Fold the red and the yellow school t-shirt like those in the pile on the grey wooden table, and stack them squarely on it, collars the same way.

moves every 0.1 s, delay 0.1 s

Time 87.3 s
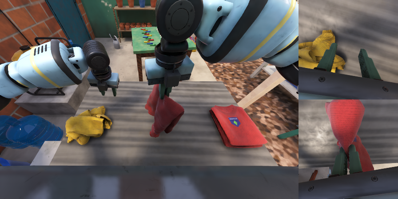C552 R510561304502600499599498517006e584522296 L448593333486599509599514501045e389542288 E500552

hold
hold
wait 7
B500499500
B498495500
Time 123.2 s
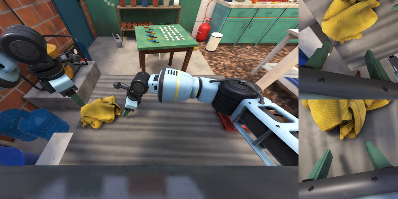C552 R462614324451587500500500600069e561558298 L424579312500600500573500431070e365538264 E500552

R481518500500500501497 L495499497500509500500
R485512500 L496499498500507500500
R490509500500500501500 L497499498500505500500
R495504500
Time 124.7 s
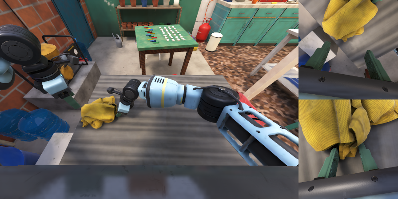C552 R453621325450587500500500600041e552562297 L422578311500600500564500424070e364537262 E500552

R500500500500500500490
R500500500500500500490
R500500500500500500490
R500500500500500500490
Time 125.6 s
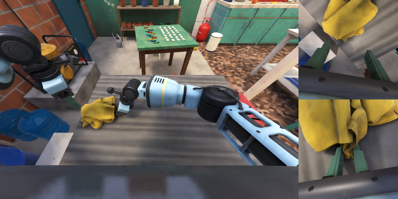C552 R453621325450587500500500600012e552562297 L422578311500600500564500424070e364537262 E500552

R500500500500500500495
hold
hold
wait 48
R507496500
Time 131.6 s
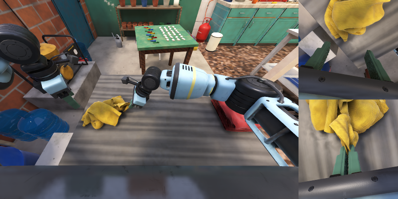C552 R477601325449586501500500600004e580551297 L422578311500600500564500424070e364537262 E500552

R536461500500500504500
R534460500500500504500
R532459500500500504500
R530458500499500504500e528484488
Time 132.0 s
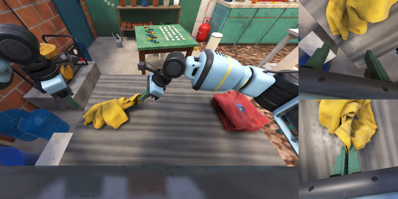C552 R492584324443582501501499600004e596544293 L422577311500600500564500424070e364537262 E500552

R528457500499500504500e526483488
R525455501500500506500e523485488
R522455500500500506500e519489489
R520451501500500507500e517488489
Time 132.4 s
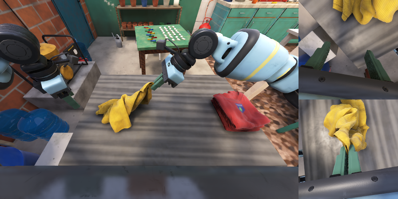C552 R504565324437578501501500600004e606538288 L422577311500600500564500424070e364537262 E500552

R519451500499500508500e516488489
R518450501500500508500e512487491
R516449501500500508500e509489493
R513447501500500509500e507487494
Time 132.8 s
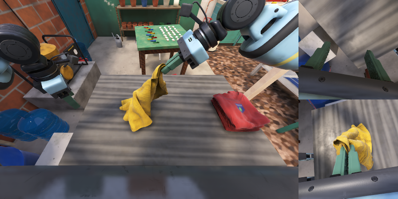C552 R512544324429570501501500600004e611533284 L422578311500600500564500424070e364537262 E500552

R510448500500500509500
R507447500500500509500
R506448501500500509500
R504451501500500509500e496486501
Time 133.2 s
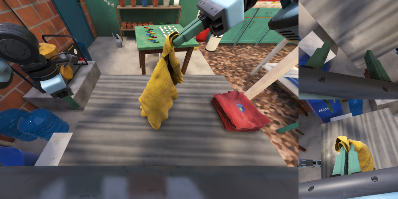C552 R516520324420560501501500600004e611527283 L422577311500600500564500424070e364537262 E500552

R503456501500500508500e497486501
R501466500500500506500e496491501
R500478500500500504500e497495501
R500488500500500503500e499497500
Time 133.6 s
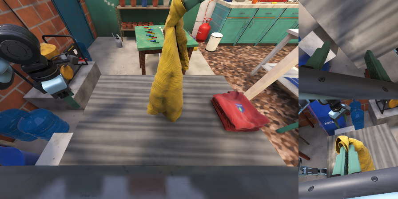C552 R518504324414552501501500600004e610523283 L422578311500600500564500424070e364537262 E500552

hold
hold
hold
hold
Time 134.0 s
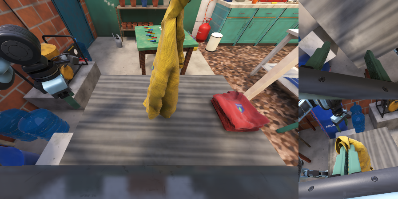C552 R518503324413550501501500600004e610523283 L422578311500600500564500424070e364537262 E500552

hold
hold
hold
hold
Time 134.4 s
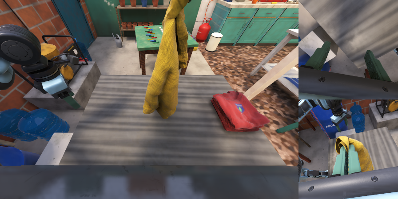C552 R518503324413550501501500600004e610523283 L422578311500600500564500424070e364537262 E500552

hold
hold
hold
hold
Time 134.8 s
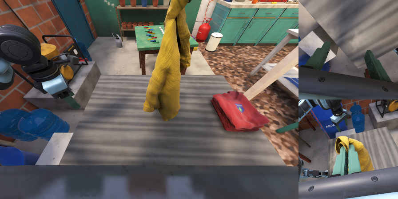C552 R518503324413550501501500600004e610523283 L422578311500600500564500424070e364537262 E500552

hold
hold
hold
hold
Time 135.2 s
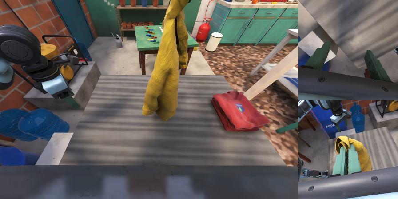C552 R518503324413550501501500600004e610523283 L422578311500600500564500424070e364537262 E500552

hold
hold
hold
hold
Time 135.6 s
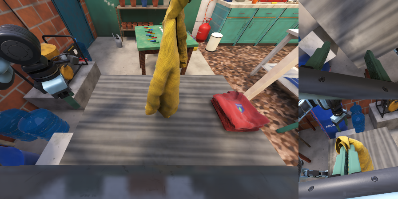C552 R518503324413550501501500600004e610523283 L422578311500600500564500424070e364537262 E500552

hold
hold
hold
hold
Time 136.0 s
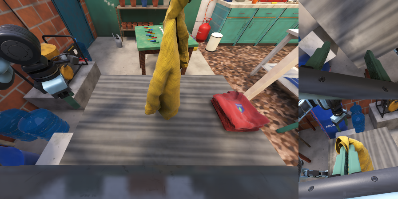C552 R518503324413550501501500600004e610523283 L422578311500600500564500424070e364537262 E500552

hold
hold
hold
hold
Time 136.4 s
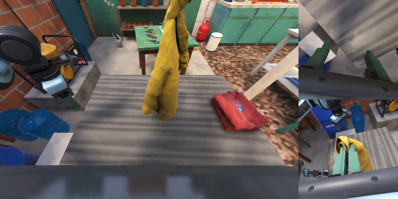C552 R518503324413550501501500600004e610523283 L422578311500600500564500424070e364537262 E500552

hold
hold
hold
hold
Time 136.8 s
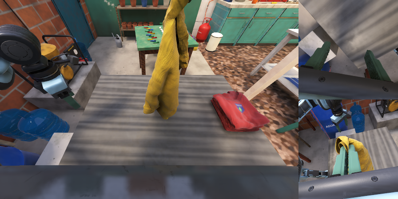C552 R518503324413550501501500600004e610523283 L422578311500600500564500424070e364537262 E500552

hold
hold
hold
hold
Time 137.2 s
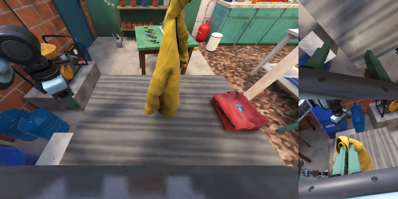C552 R518503324413550501501500600004e610523283 L422578311500600500564500424070e364537262 E500552

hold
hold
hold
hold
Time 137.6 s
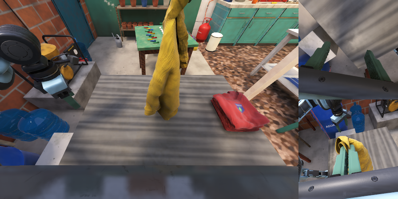C552 R518503324413550501501500600004e610523283 L422578311500600500564500424070e364537262 E500552

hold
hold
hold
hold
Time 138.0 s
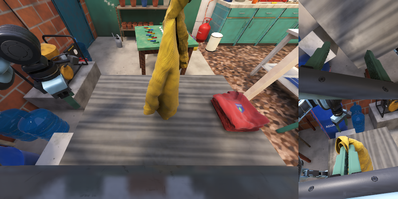C552 R518503324413550501501500600004e610523283 L422578311500600500564500424070e364537262 E500552

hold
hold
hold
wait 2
E500492
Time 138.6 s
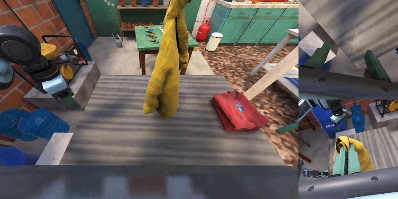C552 R518503324413550501501500600004e610523283 L422578311500600500564500424070e364537262 E500552

E500471
E500447
E500436
E500447
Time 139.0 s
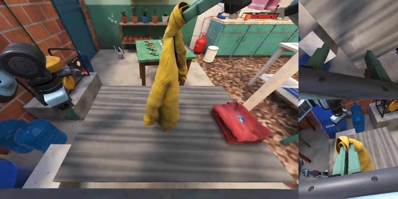C542 R518506322413550501501500600004e610527281 L422581308500600500564500423070e364541259 E500542

hold
hold
hold
hold
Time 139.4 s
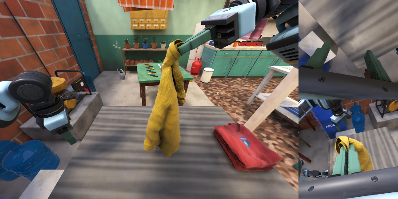C536 R518509320413550501501500600004e610529279 L422584307500600500564500423070e364543258 E500536

hold
hold
hold
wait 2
R501493501499501500500
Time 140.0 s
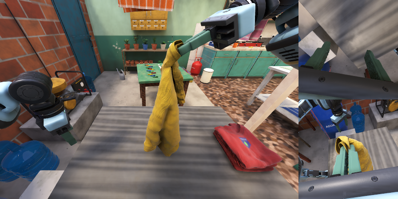C536 R518509320413550501501500600004e610529279 L422584307500600500564500423070e364543258 E500536

R503485503497502500500
R505474505495503500500
R507467506493504500500
R507467506491505500500
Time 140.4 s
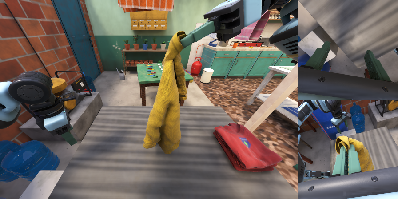C536 R519501322413550501504506600004e606523280 L422584307500600500564500423070e364543258 E500536

R507471506490506500500e489479500
R506478505488507500500e493482497
R505485504486508500500e496485496
R504489503485509500500e497489497
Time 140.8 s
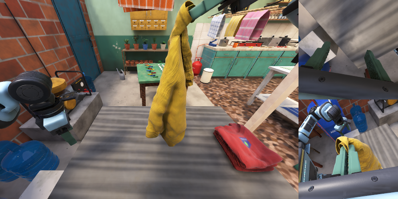C536 R522489324414550500513522597004e603515279 L422583307500600500564500423070e364543258 E500536

R503491503485510500500
R503492502485510500500
R503492502485509501500
R503494502484509501500
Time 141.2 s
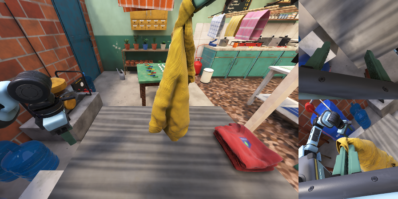C536 R524485324414550501526543587004e602512278 L422583307500600500564500423070e364543258 E500536

R502495502484509500500
R502495501485509500500
R502495501485509500500
R502496502485509500500
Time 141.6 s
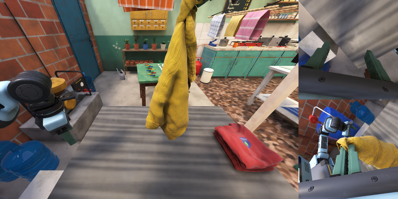C536 R525483325413550500536562570004e601509278 L422583307500600500564500423070e364543258 E500536

R502497502485509500500
R502499501485509500500e502494496
R501499501484509500500
R501498501484509500500
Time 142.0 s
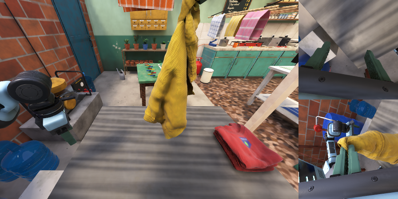C536 R525482326414550500544575549004e601507277 L422583307500600500564500423070e364543258 E500536

R501498501485509500500
R501498501485509500500
R501499501485509501500e499504503
R501499500485509501500
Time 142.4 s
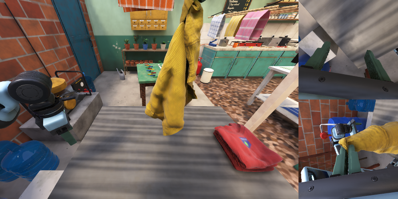C536 R526482326414550500549584524004e600507277 L422583307500600500564500423070e364543258 E500536

R501500501484509500500
R501499501485509500500
R500499500485509500500
R501499500485509500500
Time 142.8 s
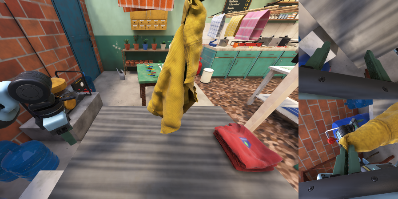C536 R526481327413550500550587498004e600507277 L422583307500600500564500423070e364543258 E500536

R501499501485509500500e498501502
R501499501484509500500
R500500501484509500500
R500499501485509500500
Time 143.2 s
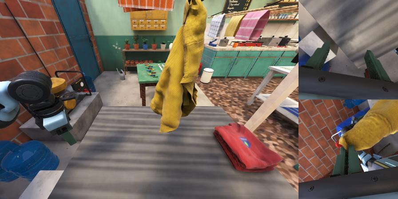C536 R527481327414550500548583471004e600506277 L422583307500600500564500423070e364543258 E500536

R501500501485509500500
R501500501485509500500
R501500501485509500500e499503502
R501499501485509501500
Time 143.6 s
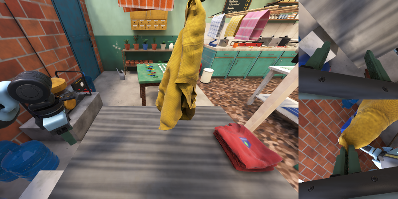C536 R527481327414550500543573447004e599506277 L422583307500600500564500423070e364543258 E500536

R501500501484509501500
R501500501484509500500
R501500500485509500500
R500500500485509500500
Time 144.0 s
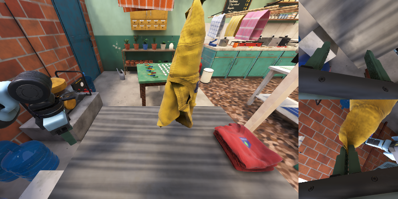C536 R527481328413550500534558426004e600506277 L422583307500600500564500423070e364543258 E500536

R501500501485509500500e498502503
R501500501485509500500
R501500501485509500500
R501499501486509500500
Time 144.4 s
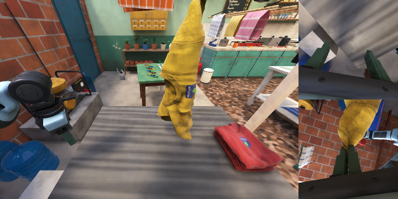C536 R528481328413550500523540411004e599507277 L422583307500600500564500423070e364543258 E500536

R501500501487508500500
R501500500490505500500
R500500500494503500500
R500500500497502500500
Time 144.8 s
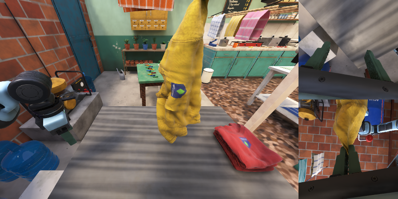C536 R528481328413550500514524404004e599506277 L422583307500600500564500423070e364543258 E500536

R500500500
hold
hold
hold
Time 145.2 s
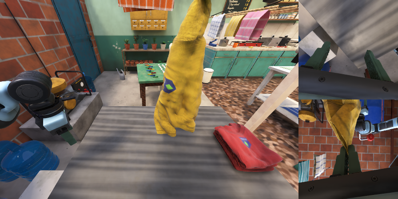C536 R528481328413550500513523403004e599506277 L422583307500600500564500423070e364543258 E500536

hold
hold
hold
hold
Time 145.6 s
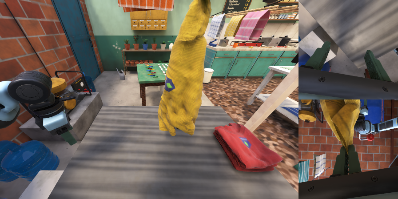C536 R528481328413550500513523403004e599506277 L422583307500600500564500423070e364543258 E500536

hold
hold
hold
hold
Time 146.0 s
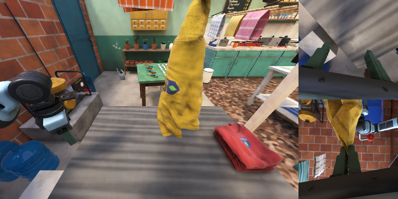C536 R528481328413550500513523403004e599506277 L422583307500600500564500423070e364543258 E500536

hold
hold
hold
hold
